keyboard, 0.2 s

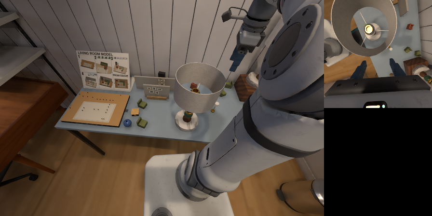R 285 277 434, 0 100 1, 34 -1 94, 68. Base. Camera 752, 0 80 60, 100 0 0

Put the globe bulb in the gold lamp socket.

> d53 f24 s2 q12
